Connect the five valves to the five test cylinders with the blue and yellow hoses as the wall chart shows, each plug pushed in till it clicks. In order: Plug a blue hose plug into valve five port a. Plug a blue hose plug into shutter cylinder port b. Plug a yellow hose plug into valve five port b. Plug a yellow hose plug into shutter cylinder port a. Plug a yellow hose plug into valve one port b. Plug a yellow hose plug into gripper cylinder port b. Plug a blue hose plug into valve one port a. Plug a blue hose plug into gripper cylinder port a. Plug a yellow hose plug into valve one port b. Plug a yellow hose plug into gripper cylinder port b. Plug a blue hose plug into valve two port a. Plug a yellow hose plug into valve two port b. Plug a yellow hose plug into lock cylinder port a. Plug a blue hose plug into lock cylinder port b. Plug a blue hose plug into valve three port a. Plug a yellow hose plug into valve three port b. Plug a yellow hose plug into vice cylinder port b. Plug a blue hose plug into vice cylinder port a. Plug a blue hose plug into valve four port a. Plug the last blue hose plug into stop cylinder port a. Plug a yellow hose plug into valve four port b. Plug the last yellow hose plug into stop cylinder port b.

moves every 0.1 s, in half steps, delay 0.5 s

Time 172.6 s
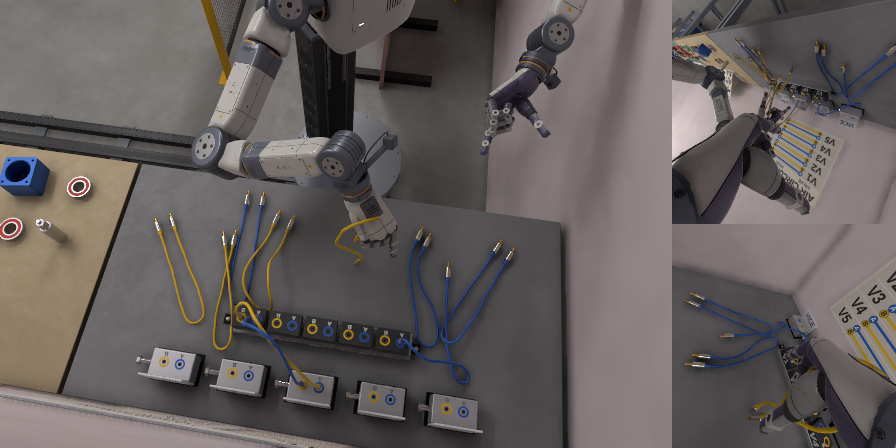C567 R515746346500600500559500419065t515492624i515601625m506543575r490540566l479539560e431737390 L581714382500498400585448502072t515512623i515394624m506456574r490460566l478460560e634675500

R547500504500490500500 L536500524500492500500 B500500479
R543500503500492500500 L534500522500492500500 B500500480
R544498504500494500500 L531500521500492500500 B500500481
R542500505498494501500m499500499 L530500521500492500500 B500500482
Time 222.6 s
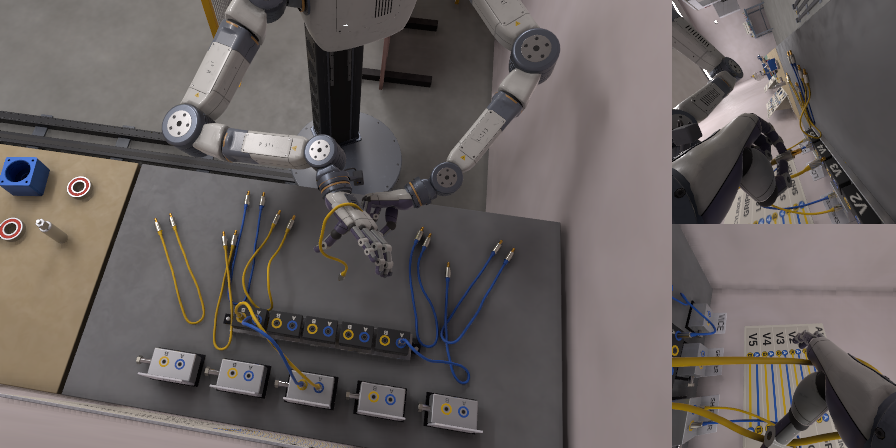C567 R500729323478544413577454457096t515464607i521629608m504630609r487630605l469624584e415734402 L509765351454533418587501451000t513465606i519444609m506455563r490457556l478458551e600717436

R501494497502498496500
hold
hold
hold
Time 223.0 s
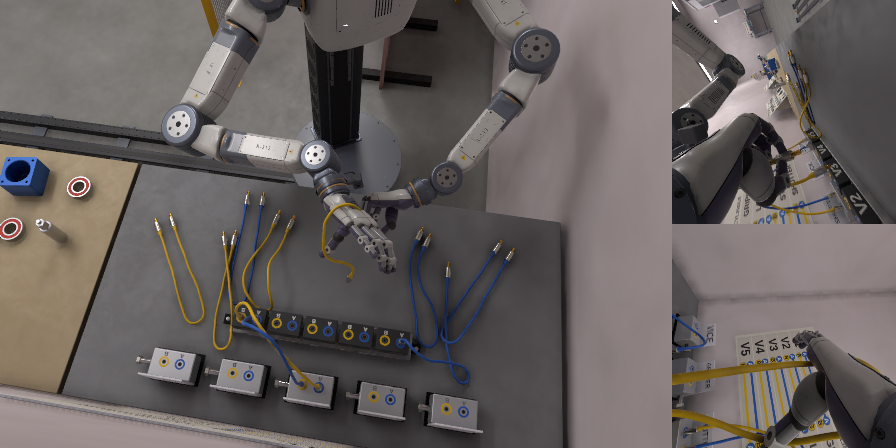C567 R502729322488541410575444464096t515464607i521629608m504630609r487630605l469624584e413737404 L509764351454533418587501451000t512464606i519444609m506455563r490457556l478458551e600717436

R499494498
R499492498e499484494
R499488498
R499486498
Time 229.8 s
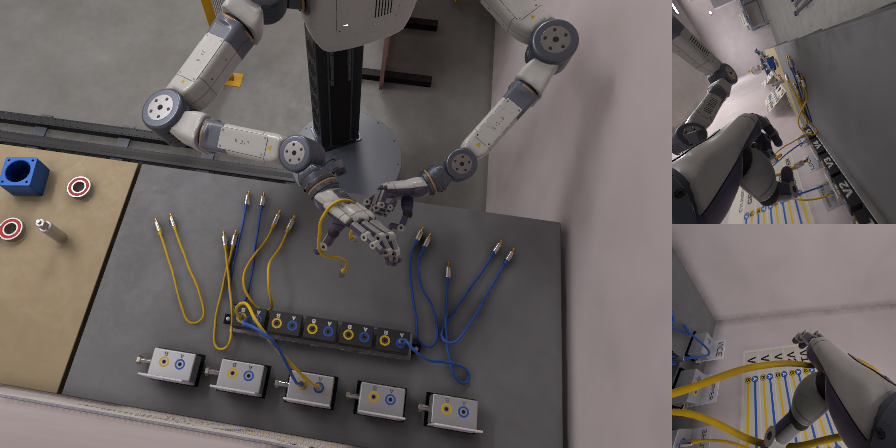C567 R502722323501553415586456474096t515464607i521629608m504630609r487630605l469624584e407722404 L521765359459532415590501457021t516478607i517427608m506457573r490459565l478460558e613718444

R496510521523474519500 L579474541497486502500
R496512524523476519500 L567476532497488502500
R496510524522474517500 L559480527498490501500
R496510524522474517500 L546484521500494500500
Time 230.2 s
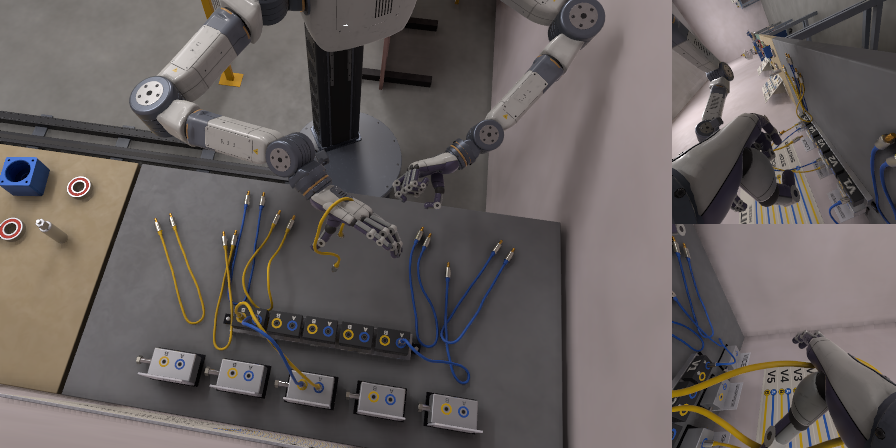C567 R503725328508565425594470485096t515464607i521629608m504630609r487630605l469624584e404714404 L540761369471529409595500470024t516480607i517425608m506457574r490460566l479460559e630718462

R493508523521474520500 L533486515499496498500
R493508523521474520500e519486486 L518492510
R493508523523476519500e521486485
R491510524523476519500e524490483 L503500501
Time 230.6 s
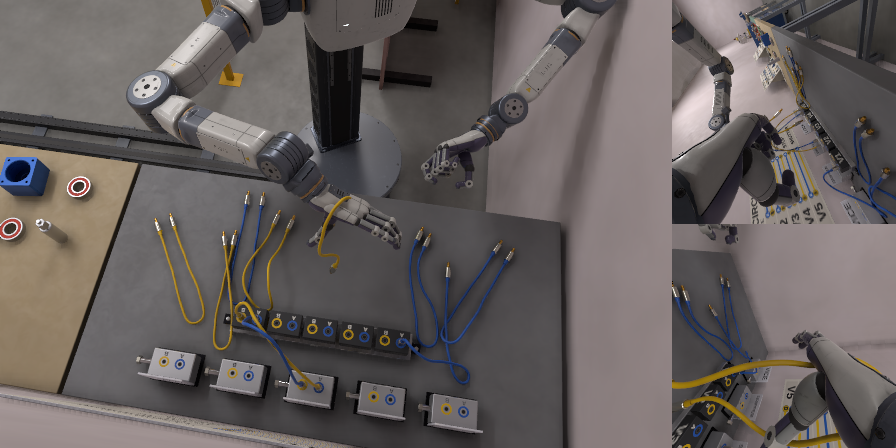C567 R502728333511577437599484499096t515464607i521629608m504630609r487630605l469624584e405709403 L557755378481527406598500480024t516480607i517425608m506457574r490460566l479461560e639717479

R491508524520476518500e527490483 Le500502500
R489506523520474518500
R489504523521474520500
R489504523523476519500
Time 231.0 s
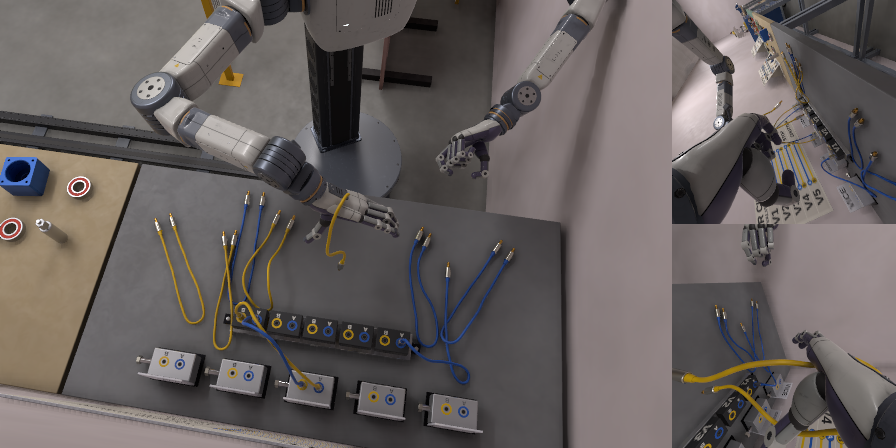C567 R501730338511587452599496516096t515464607i521629608m504630609r487630605l469624584e408708401 L565752382484526405599500483024t516480607i517425608m506457574r490460566l479461560e642714486

R489504523523476519500
R488502515513474520500
R489500502499472522500
R490498492490472522500
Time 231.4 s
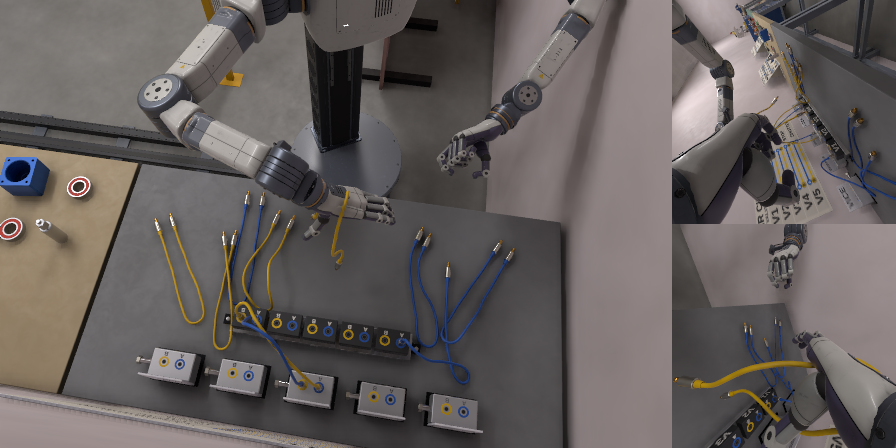C567 R499732344507594467594505533096t515464607i521629608m504630609r487630605l469624584e413706398 L565752382484526405599500483024t516480607i517425608m506457574r490460566l479461560e642714486

R492496491488472522500
R492494491488472522500
R491496489488472522500
R493496488487472520500
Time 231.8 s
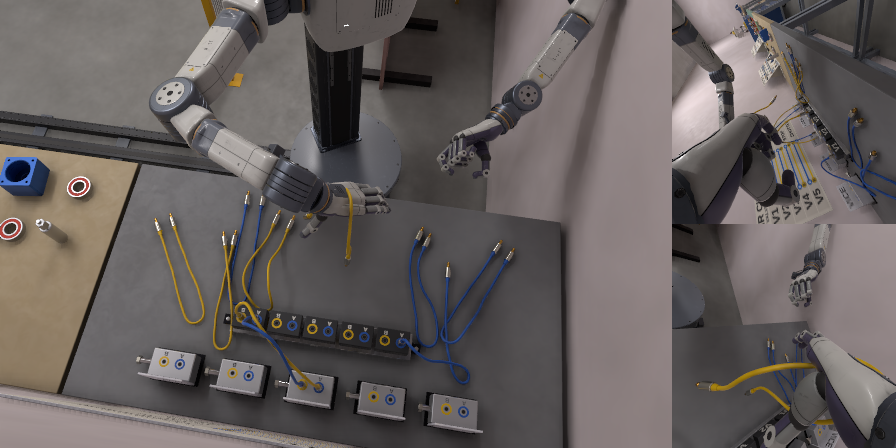C567 R496733349499598480585511551096t515464607i521629608m504630609r487630605l469624584e420704395 L565752382484526405599500483024t516480607i517425608m506457574r490460566l479461560e642714486

R494494490485472521500e522476494
R496494490486472523500e523478495
R496492490488472522500e523482495
R495494489487472520500e521482496
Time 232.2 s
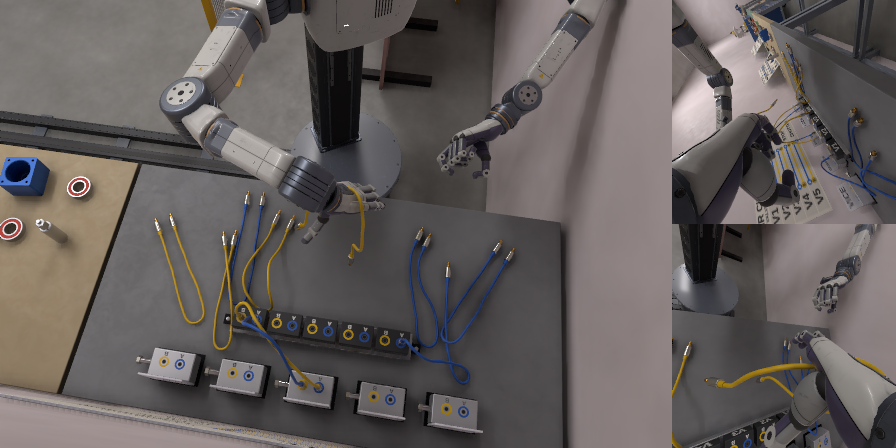C567 R494732347489595472570528565096t515464607i521629608m504630609r487630605l469624584e426701392 L565752382484526405599500483024t516480607i517425608m506457574r490460566l479461560e642714486

R497492488487472520500
R498492489487472520500
R500490488488470522500
R498492489488472522500 L500500500
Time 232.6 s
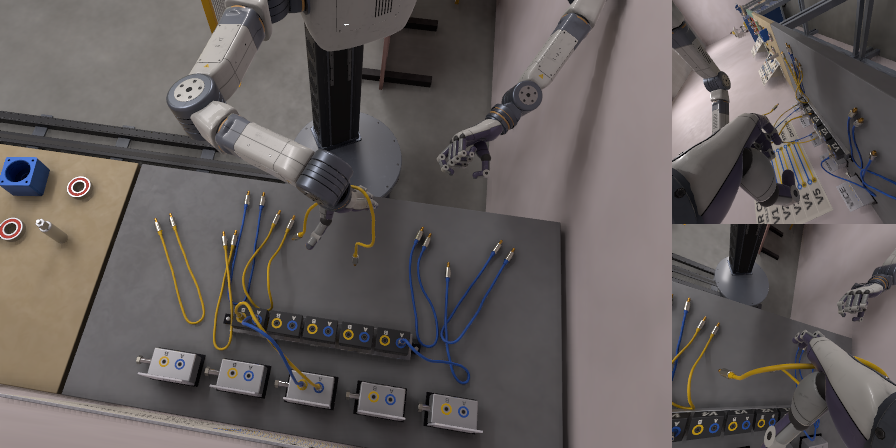C567 R492731344482590460551544574096t515464607i521629608m504630609r487630605l469624584e431696391 L565752382484526405599500483024t516480607i517425608m506457574r490460566l479461560e642714486

R501492490488472522500e511472503
R503492489487472520500e508468505
R503490489487472520500e509474504
R502492492487472520500
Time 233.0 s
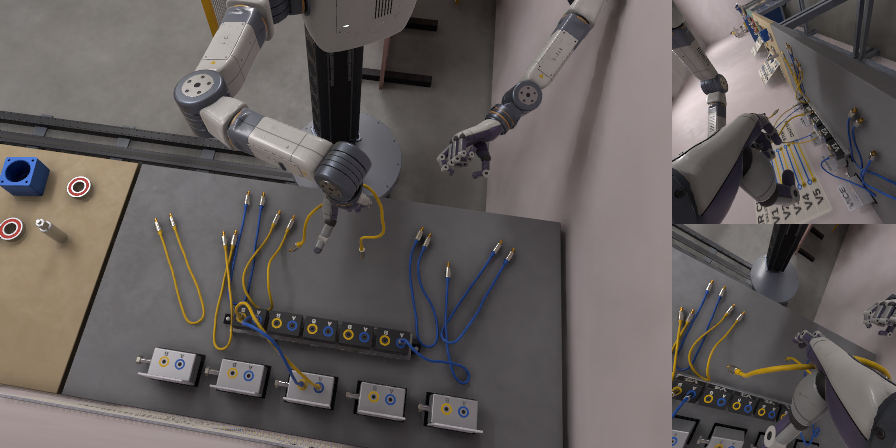C567 R491729341479582447528557578096t515464607i521629608m504630609r487630605l469624584e434693391 L565752382484526405599500483024t516480607i517425608m506457574r490460566l479461560e642714486

R504490491488470522500
R505490492488472522500e507484503
R506490491487472520500e509468506
R506490491481480512500e496470509
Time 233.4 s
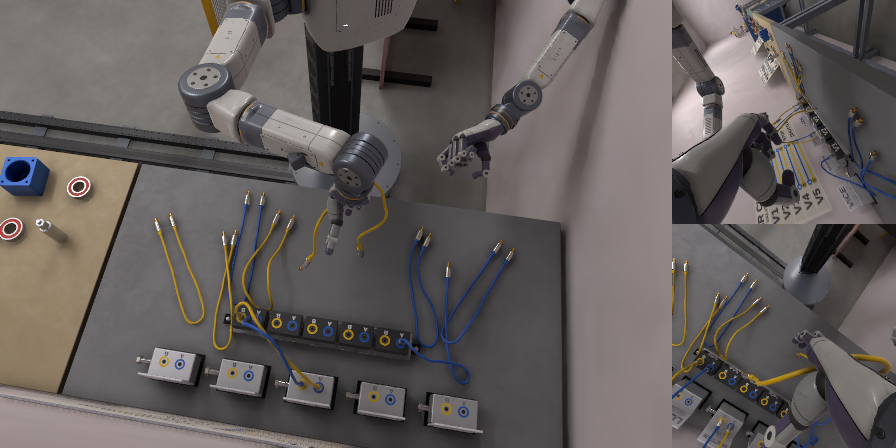C567 R491727338479574436503566575096t515464607i521629608m504630609r487630605l469624584e437688391 L565752381484526405599500483024t516480607i517425608m506457574r490460566l479461560e642714486

R504486491473490498500
R502486492468498487500
R504484491466500483500
R504482491466500486500
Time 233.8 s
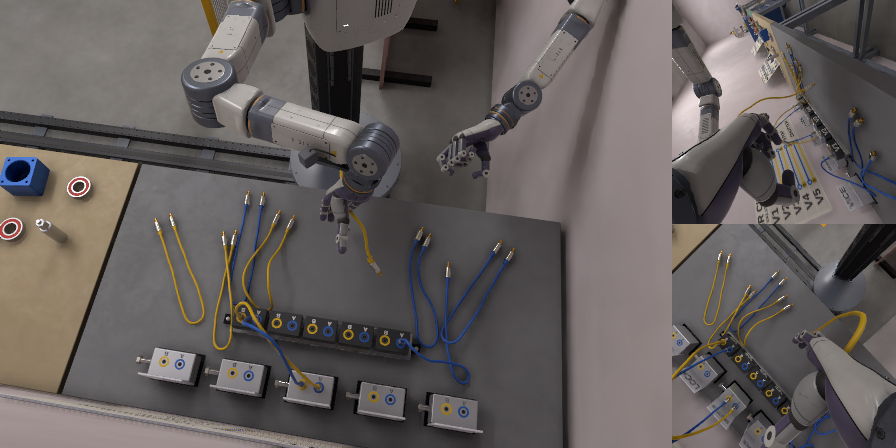C567 R492725336483564425477571567096t515464607i521629608m504630609r487630605l469624584e439686391 L565752381484526405599500483024t516480607i517425608m506457574r490460566l479461560e642714486

R505480492466500486500
R503480493464500484500
R502482496466500483500
R500482496467500485500
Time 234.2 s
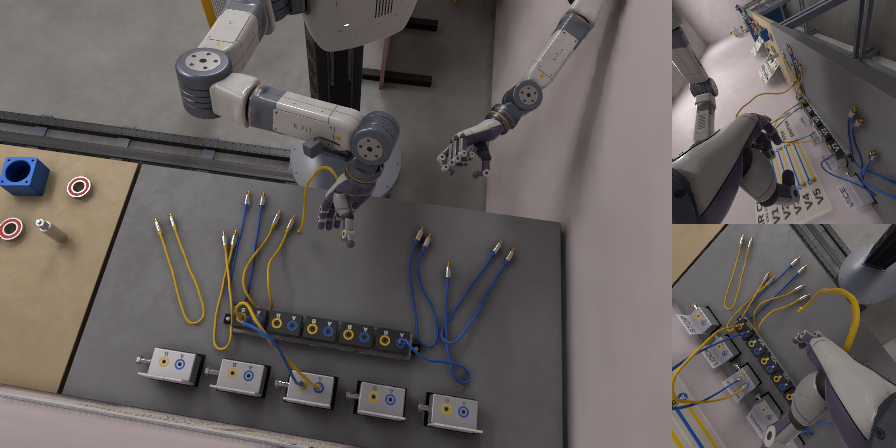C567 R493722333489550414471581551096t515464607i521629608m504630609r487630605l469624584e436682393 L565752382484526405599500483024t516480607i517425608m506457574r490460566l479461560e642714486

R501482497466500486500
R502486499474500488500
R501492502487498494500
hold
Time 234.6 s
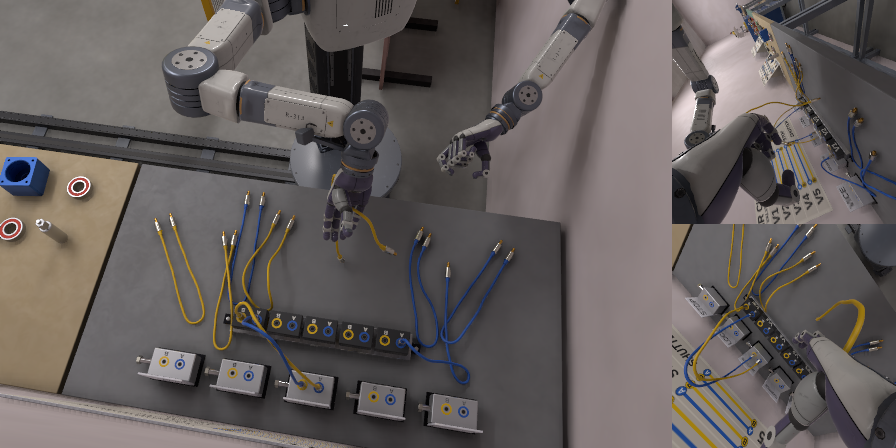C567 R494717331493528404480594528096t515464607i521629608m504630609r487630605l469624584e430683394 L565752382484526405599500483024t516480607i517425608m506457574r490460566l479461560e642714486

hold
hold
hold
hold
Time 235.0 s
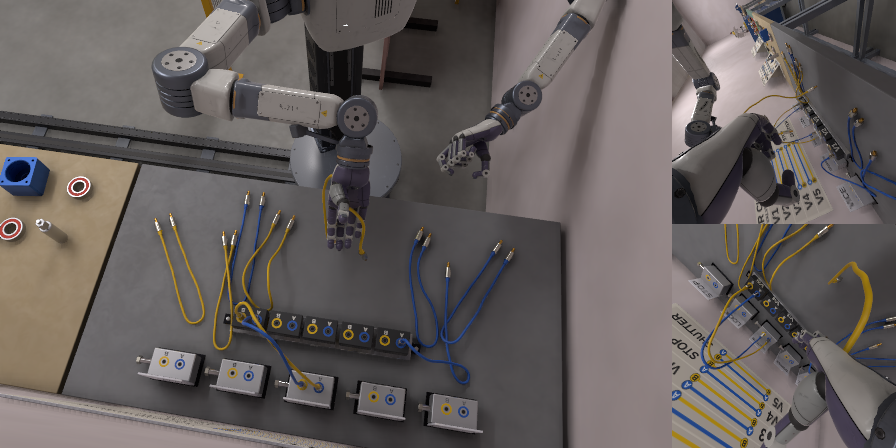C567 R495713330495506400490599507096t515464607i521629608m504630609r487630605l469624584e425684396 L565752382484526405599500483024t516480607i517425608m506457574r490460566l479461560e642714486

hold
hold
hold
hold
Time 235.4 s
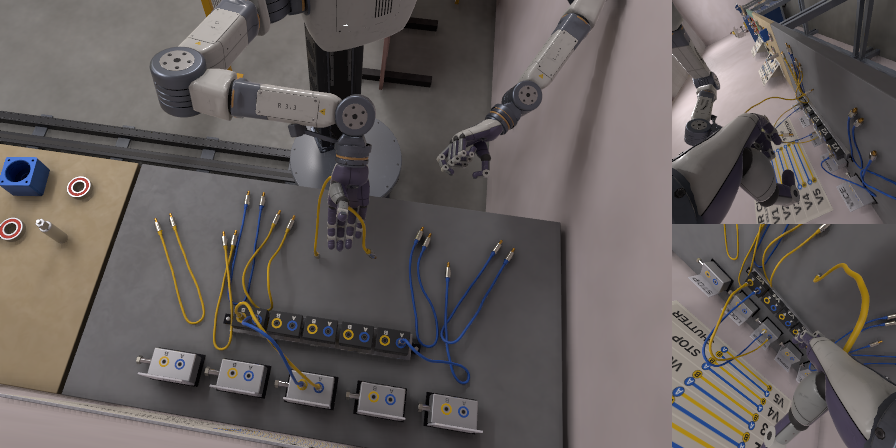C567 R494713331496505400491599505096t515464607i521629608m504630609r487630605l469624584e425684396 L565752382484526405599500483024t516480607i517425608m506457574r490460566l479461560e642714486

hold
hold
hold
hold
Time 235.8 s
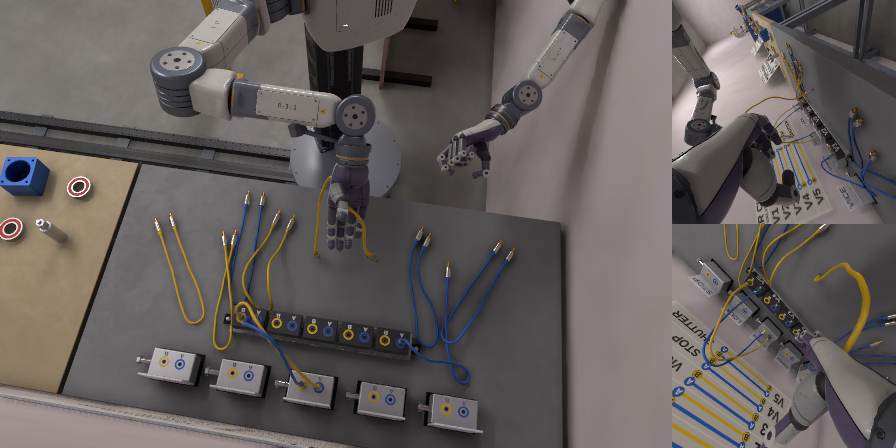C567 R494712331496505400491599505096t515464607i521629608m504630609r487630605l469624584e425684396 L565752382484526405599500483024t516480607i517425608m506457574r490460566l479461560e642714486

hold
hold
hold
hold
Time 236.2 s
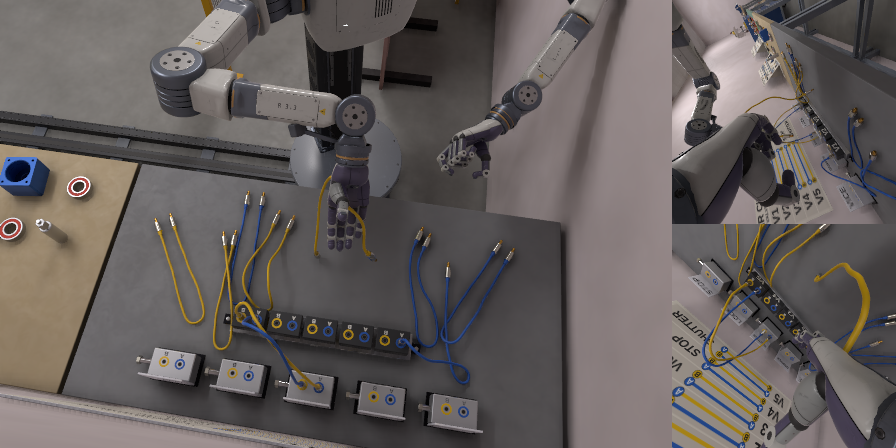C567 R494712331496505400491599505096t515464607i521629608m504630609r487630605l469624584e425684396 L565752382484526405599500483024t516480607i517425608m506457574r490460566l479461560e642714486

hold
hold
hold
R496500498496510490500
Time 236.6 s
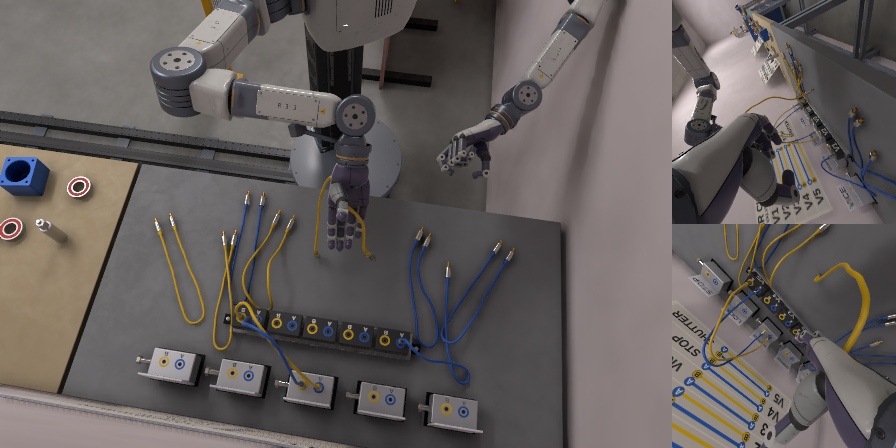C567 R494712331496505400491599505096t515464607i521629608m504630609r487630605l469624584e425684396 L565752382484526405599500483024t516480607i517425608m506457574r490460566l479461560e642714486

R492498498490518480500
R490498499486524473500
R489500502486524473500
R490500504488524472500
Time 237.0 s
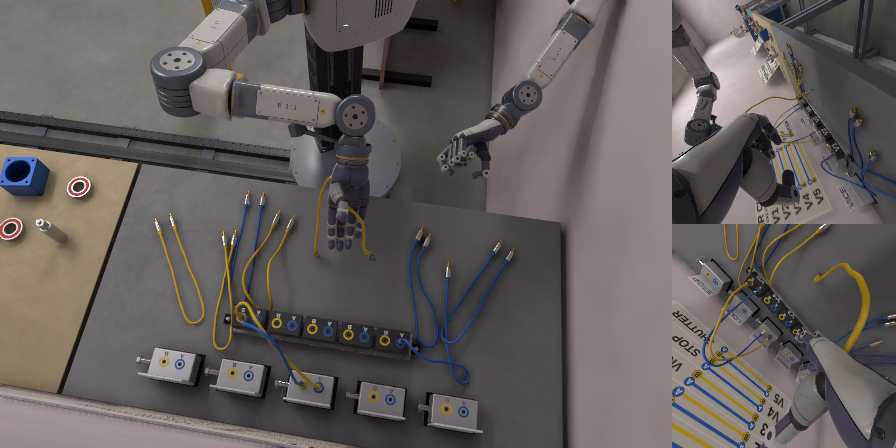C567 R494712331496505400491599505096t515464607i521629608m504630609r487630605l469624584e425684396 L565752382484526405599500483024t516480607i517425608m506457574r490460566l479461560e642714486

R490500506486522473500
R490502506486522473500
R490504506486522473500
R489502505486524473500
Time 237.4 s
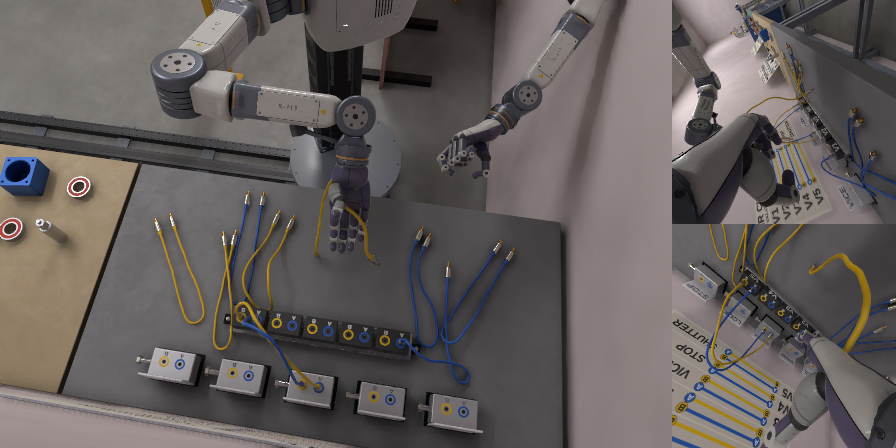C567 R493712330485500401502600500096t515464607i521629608m504630609r487630605l469624584e425686395 L565752382484526405599500483024t516480607i517425608m506457574r490460566l479461560e642714486

R490502506486524473500
R493504507486524473500
R493506507486522473500
R493508507486522473500
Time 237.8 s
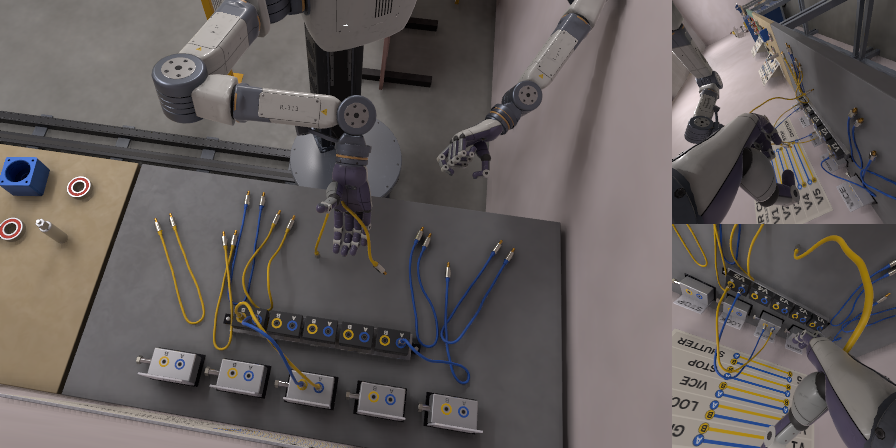C567 R490712331469495405520597488096t515464607i521629608m504630609r487630605l469624584e425688395 L565752382484526405599500483024t516480607i517425608m506457574r490460566l479461560e642714486

R493508507486522473500
R497512507484514470500
R502520503484506470500
R504524500484500470500
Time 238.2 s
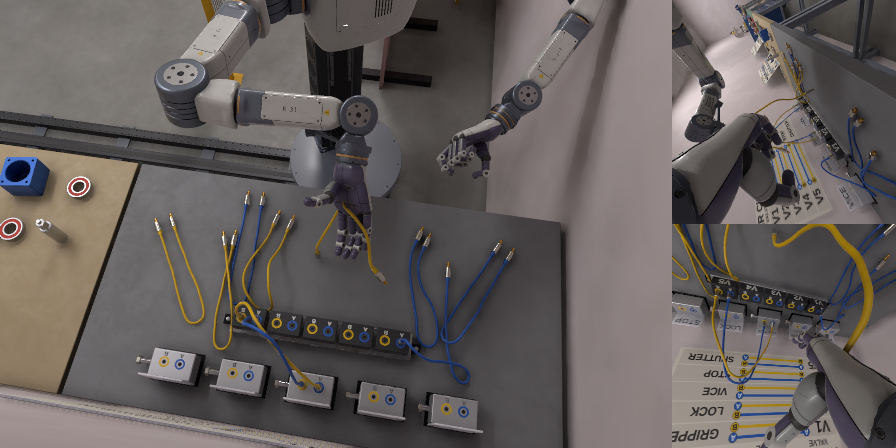C567 R487712333452493412535590474096t515464607i521629608m504630609r487630605l469624584e425691394 L565752382484526405599500483024t516480607i517425608m506457574r490460566l479461560e642714486

R503524498484500470500
R503524498483500468500
R506524499483500468500
R506524499484500470500
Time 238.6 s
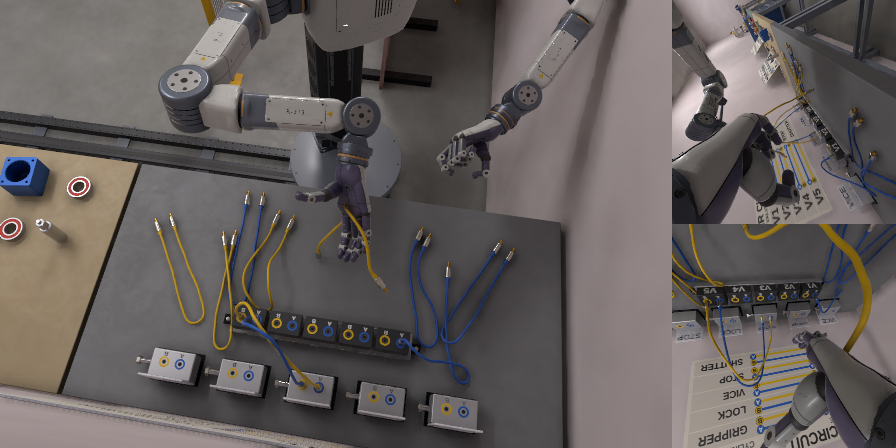C567 R486714335439496421548578459096t515464607i521629608m504630609r487630605l469624584e426694393 L565752382484526405599500483024t516480607i517425608m506457574r490460566l479461560e642714486

R506522499484498470500
R506524499483498468500
R506522499483500473500
R504514500490500483500
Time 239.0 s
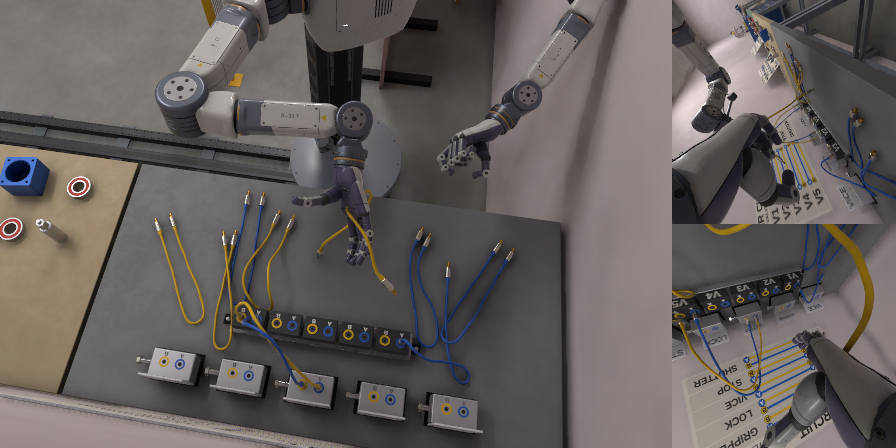C567 R486719334438500421563560451096t515464607i521629608m504630609r487630605l469624584e422699394 L565752382484526405599500483024t516480607i517425608m506457574r490460566l479461560e642714486

hold
hold
hold
hold
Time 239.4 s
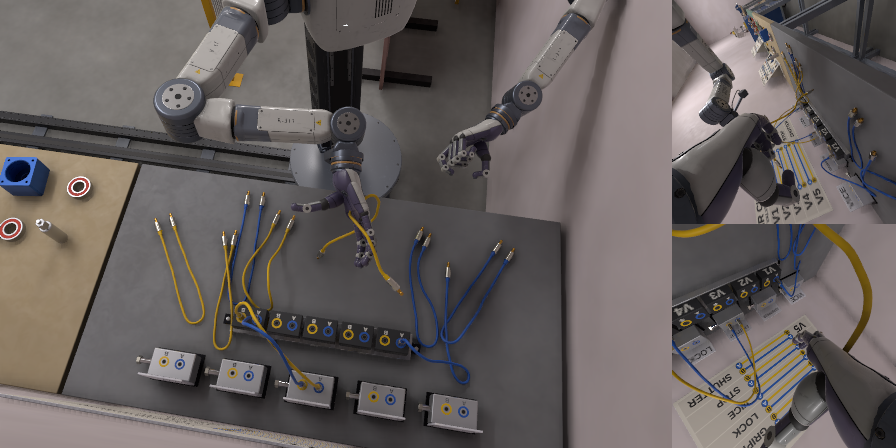C567 R488725334439504421574539445096t515464607i521629608m504630609r487630605l469624584e419705395 L565752382484526405599500483024t516480607i517425608m506457574r490460566l479461560e642714486

R501490497497500499500l501499501e497492499
R502478496493498497500e498488501
R507464496490494495500l501498502e490486504
R507458496487492494500l501498502
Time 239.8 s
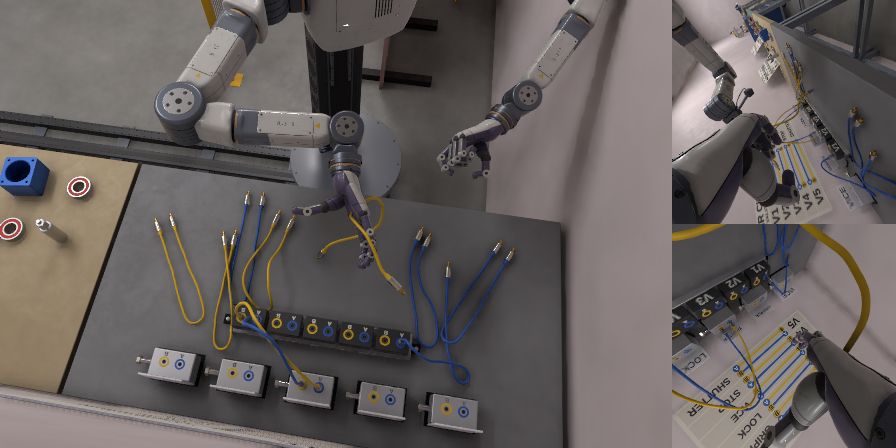C567 R488726334440505421577530444096t515464607i521629608m504630609r487630605l469624584e419708395 L565752382484526405599500483024t516480607i517425608m506457574r490460566l479461560e642714486

R509448495482488494500
R507444493479486492500
R507444493478486490500l501499501
R507446493478486490500
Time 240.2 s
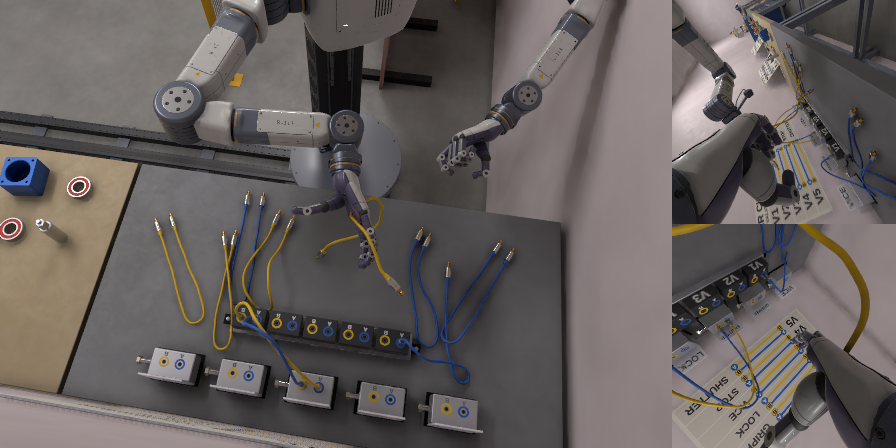C567 R489724334440504420577529443096t515464607i521629608m504630609r487630605l470623585e419706395 L565752381484526405599500483024t516480607i517425608m506457574r490460566l479461560e642714486

R509448495479486492500l501499501
R507450493478486490500l501499501
R509450492476486491500e488496507
R509450492476486491500l501499501e488492507
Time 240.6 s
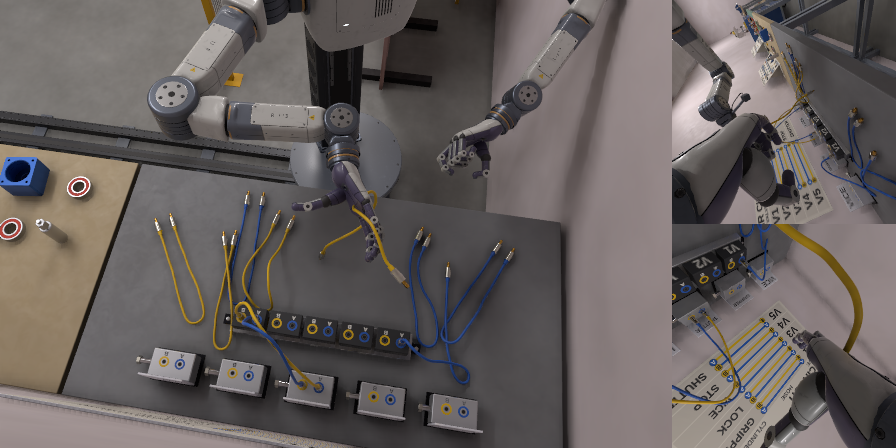C567 R491714332446497416583519447096t515464607i521629608m504630609r487630605l470621587e416705396 L565752382484526405599500483024t516480607i517425608m506457574r490460566l479461560e642714486

R507448493478486490500l500501499
R507446493478486490500l499503498
R507448493479486492500l499503497
R507452493482488494500l499502497
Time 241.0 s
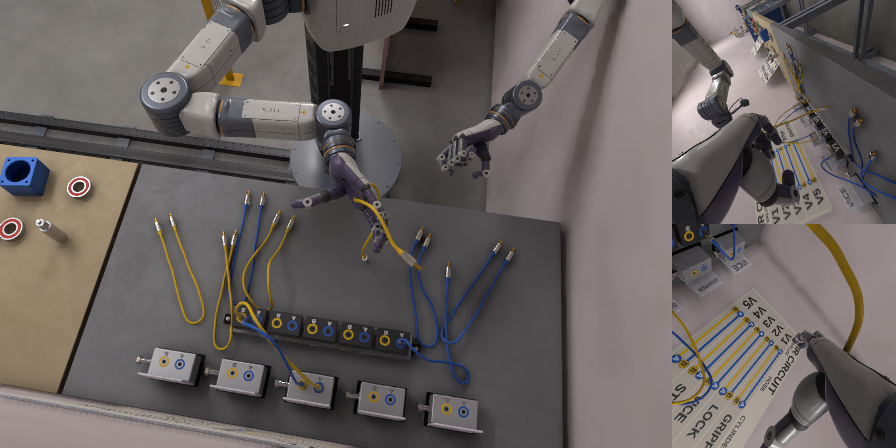C567 R493703331454487412588505453096t515464607i521629608m504630609r487630605l471620588e413704398 L565752382484526405599500483024t516480607i517425608m506457574r490460566l479461560e642714486

R506458491485490495500
R506464494488492496500l500501499
R504472495491494496500l500500501
R505476497493496497500
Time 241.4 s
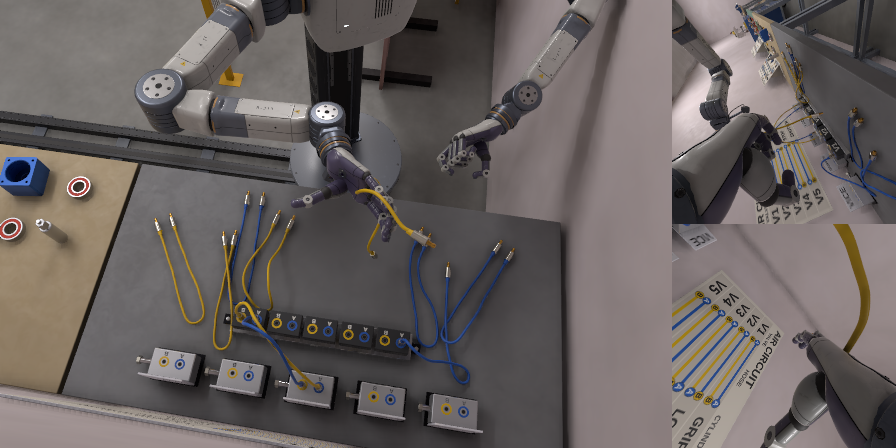C567 R495692329462475411592492463096t515464607i521629608m504630609r487630605l471621588e411703399 L565752382484526405599500483024t516480607i517425608m506457574r490460566l479461560e642714486

R503484498496498498500l500501499
R502492499
R500496500l499501498
R500498500
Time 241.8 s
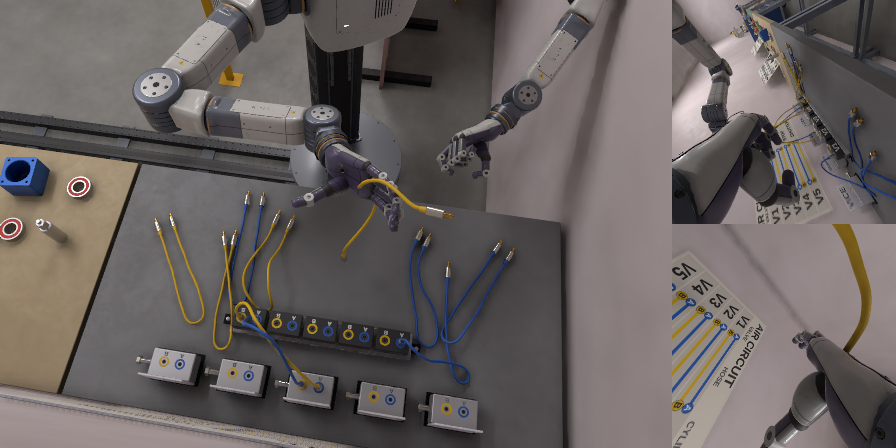C567 R496683328467467412594485471096t515464607i521629608m504630609r487630605l470623585e410703400 L565752382484526405599500483024t516480607i517425608m506457574r490460566l479461560e642714486

hold
hold
Rl501499502
Rl501498503
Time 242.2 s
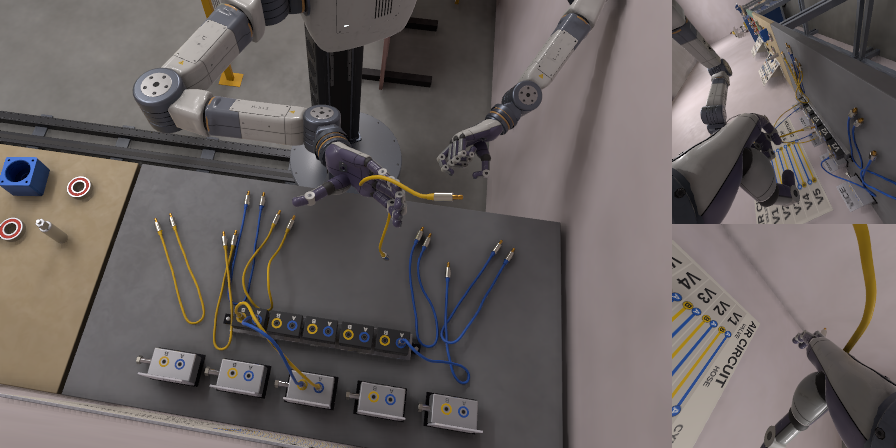C567 R497679327468464412595482473096t515464607i521629608m504630609r487630605l470624585e410703400 L565752382484526405599500483024t516480607i517425608m506457574r490460566l479461560e642714486

Rl501498502
hold
hold
hold
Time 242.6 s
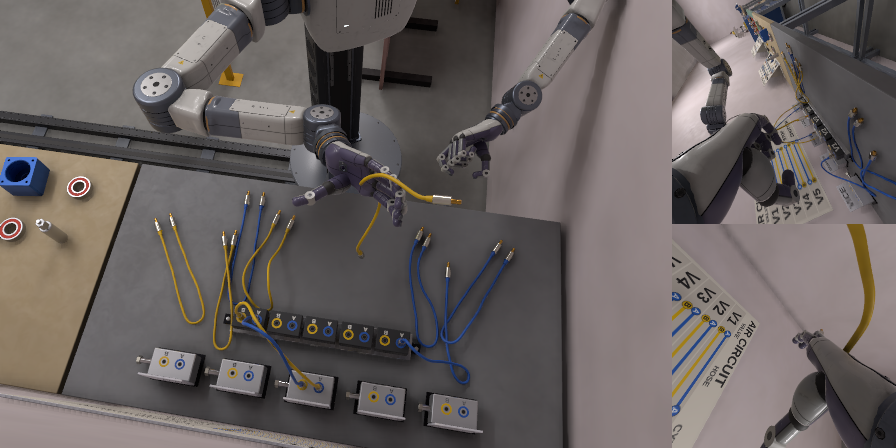C567 R497679327468464412595482473096t515464607i521629608m504630609r487630605l469624584e410703400 L565752382484526405599500483024t516480607i517425608m506457574r490460566l479461560e642714486

Rl500501499
Rl499502498
hold
hold
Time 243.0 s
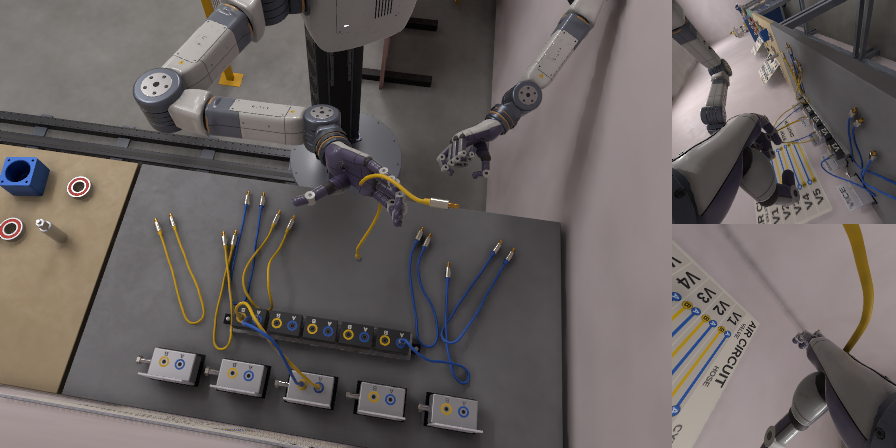C567 R497679327468464412595483473096t515464607i521629608m504630609r487630605l470622587e410703400 L565752382484526405599500483024t516480607i517425608m506457574r490460566l479461560e642714486

hold
hold
hold
hold
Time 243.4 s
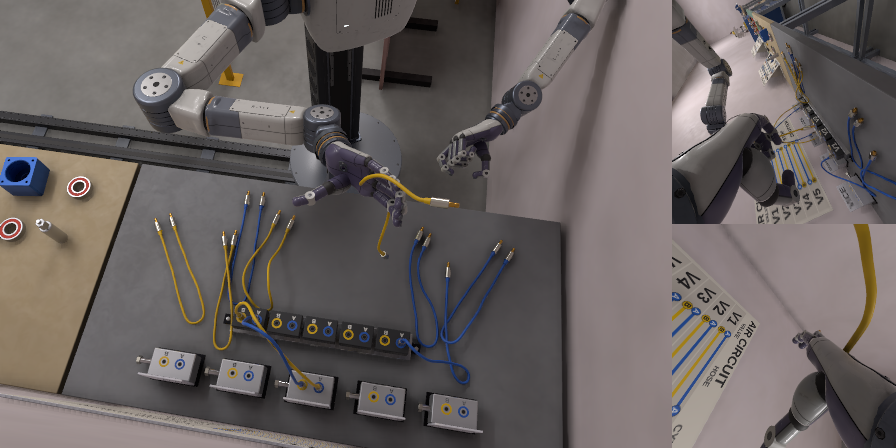C567 R497679327468464412595483473096t515464607i521629608m504630609r487630605l470623585e410703400 L565752382484526405599500483024t516480607i517425608m506457574r490460566l479461560e642714486

hold
hold
hold
hold
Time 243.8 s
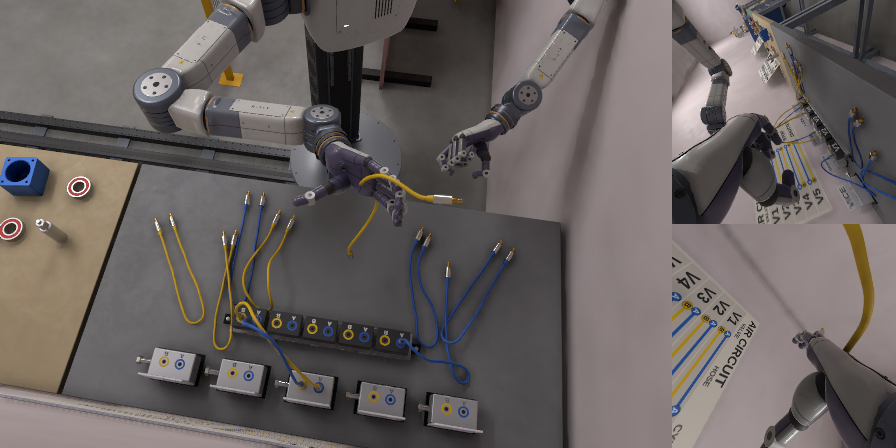C567 R497679327468464412595483473096t515464607i521629608m504630609r487630605l470624584e410703400 L565752382484526405599500483024t516480607i517425608m506457574r490460566l479461560e642714486

Rl500500499
hold
Rl500500501
Rl500501500
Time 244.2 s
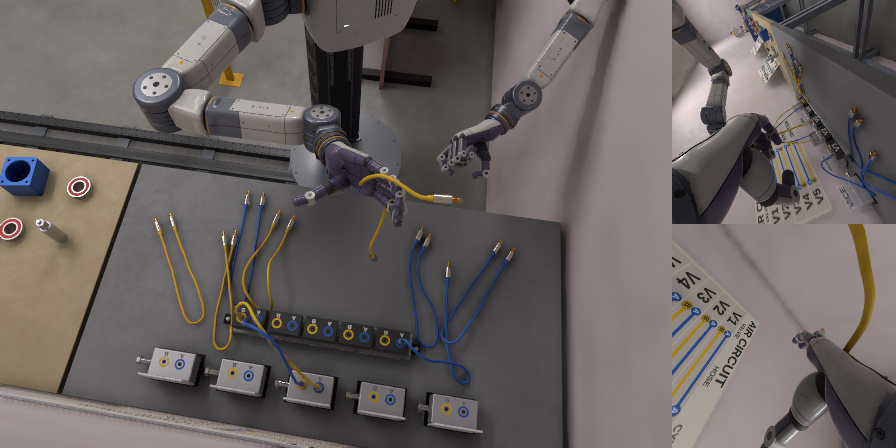C567 R497679327468464412595483473096t515464607i521629608m504630609r487630605l470624584e410703400 L565752382484526405599500483024t516480607i517425608m506457574r490460566l479461560e642714486

hold
hold
hold
hold
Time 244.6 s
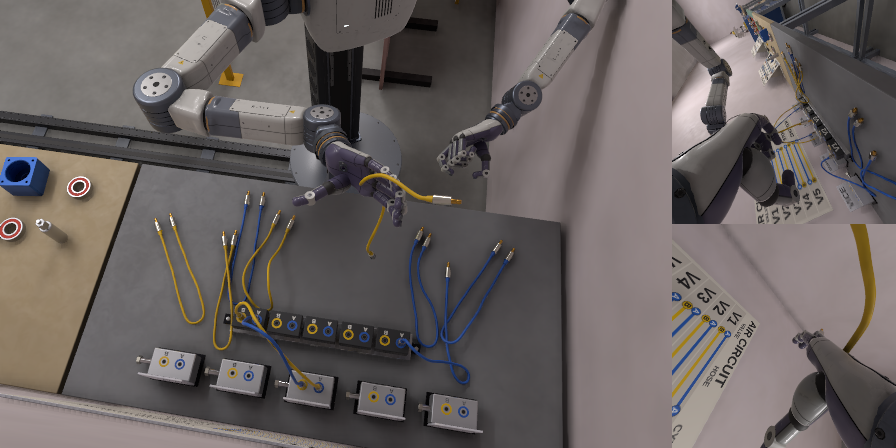C567 R497679327468464412595483473096t515464607i521629608m504630609r487630605l470624584e410703400 L565752382484526405599500483024t516480607i517425608m506457574r490460566l479461560e642714486

hold
Rl500500501
hold
hold
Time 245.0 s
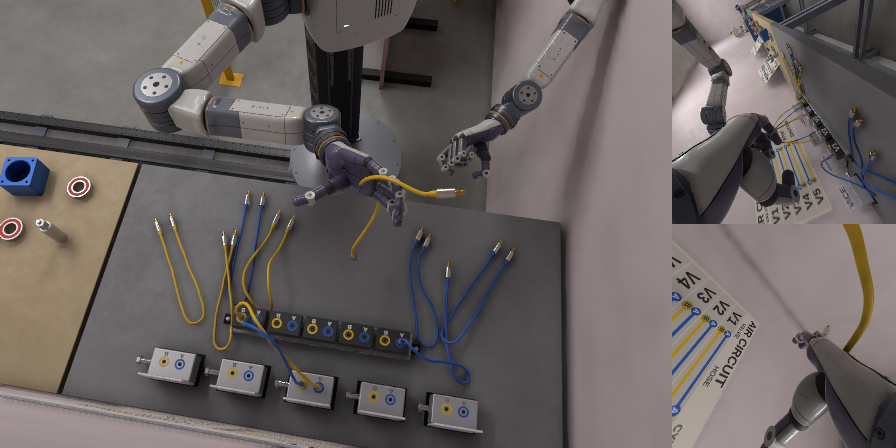C567 R497679327468464412595483473096t515464607i521629608m504630609r487630605l470625584e410703400 L565752382484526405599500483024t516480607i517425608m506457574r490460566l479461560e642714486

hold
hold
hold
hold
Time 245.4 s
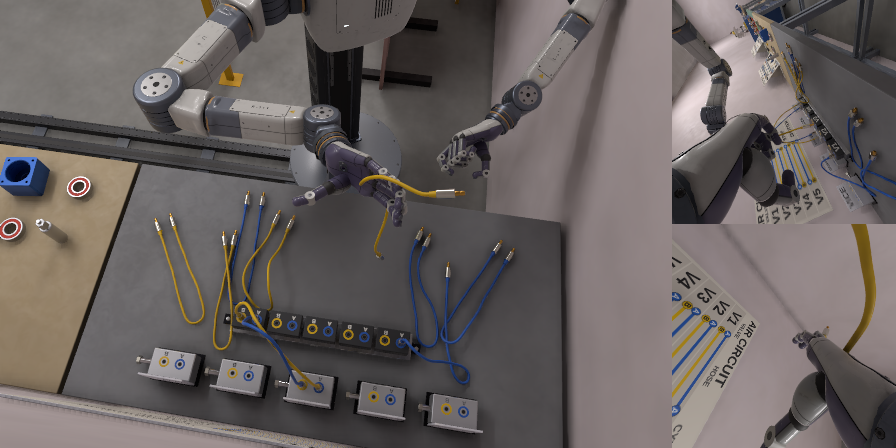C567 R497679327468464412595483473096t515464607i521629608m504630609r487630605l470624584e410703400 L565752382484526405599500483024t516480607i517425608m506457574r490460566l479461560e642714486

Rl500501499
hold
hold
hold
